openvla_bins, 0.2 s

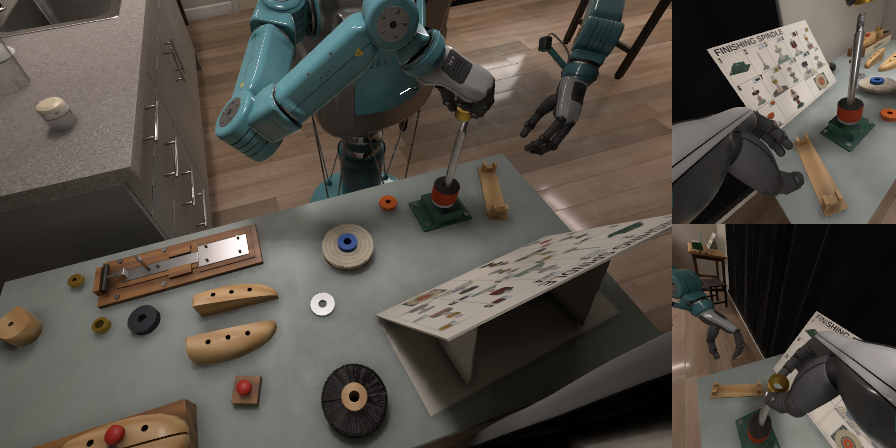R 220 -197 601, 29 22 93, 83 43 -36, 14, tips 15 28 124, 15 67 125, 6 45 63. L 428 -187 778, -41 55 73, 0 -80 60, 33, tips 15 -23 124, 23 -71 125, 7 -71 125. Base. Camera 661, -5 -60 -80

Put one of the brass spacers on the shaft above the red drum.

133 126 130 127 129 129 1 128 128 128 128 128 128 128 128 128 128 128 128 128 128 128 89 128 128 128 128 128 128 128 128 128 128 128 128
